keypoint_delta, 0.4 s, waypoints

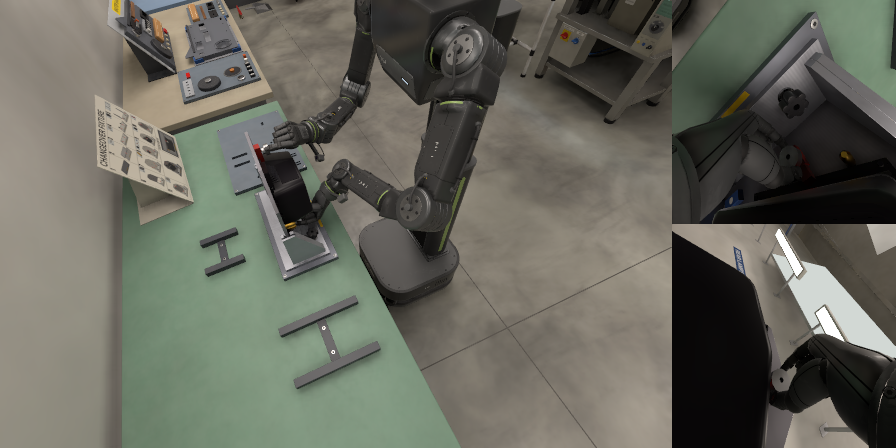R -229 526 611, -93 0 -38, 27 -70 -66, 17, tips 12 19 104, 12 59 105, 5 38 53, -9 36 48, -18 35 43. L -201 741 545, -92 -7 -38, 5 -100 7, 17, tips 14 -19 105, 12 -59 105, 5 -37 53, -8 -35 47, -18 -35 43. Base. Camera 1701, -9 82 57, 99 11 0

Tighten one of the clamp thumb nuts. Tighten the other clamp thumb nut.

R502498500494481514506519486t500496500i500503500m500499501r501499500l500500500 L502499500509500478491496522t500502500i500497499m500500500r500501500l500500500 B500500500
